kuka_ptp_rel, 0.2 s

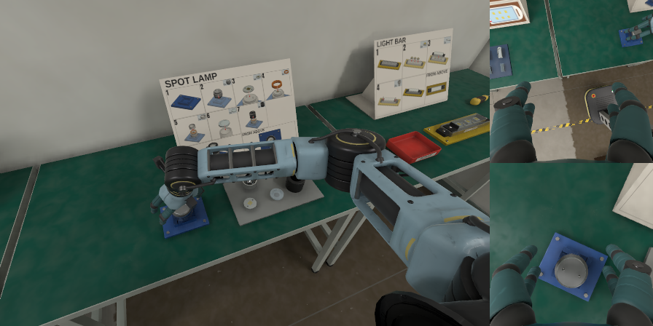R joints 72 23 -88 94 -126 70 -38, 529 -5 57, 38 16 -91, 40 -92 0, 98, tips 19 -57 132, 19 58 132, -19 57 132, -19 -57 132. L joints 64 136 -41 134 -52 73 -95, 302 393 321, 40 -12 -91, -23 -97 3, 112, tips 19 66 131, 19 -66 131, -19 -66 131, -19 66 131. Torso joints 680. Base. Head -23 46. Camera 127 -30 581, 64 -27 -72, -39 -92 0

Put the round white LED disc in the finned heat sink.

R: PTP_REL {A1 1.05, A2 2.77, A3 0.85, A4 2.55, A5 2.01, A6 0.22, A7 -2.85}
R: GRIP(81.2)
R: SET_thumb({thumb_x 0.0, thumb_y 8.0, thumb_z -0.9})
R: SET_index({index_x 0.0, index_y -7.4, index_z -0.1})
R: SET_middle({middle_x 0.0, middle_y -5.9, middle_z 0.0})
R: SET_ring({ring_x 0.0, ring_y 6.9, ring_z 0.0})
L: PTP_REL {A1 -0.03, A2 -0.02, A3 0.07, A4 0.02, A5 0.00, A6 0.00, A7 0.06}
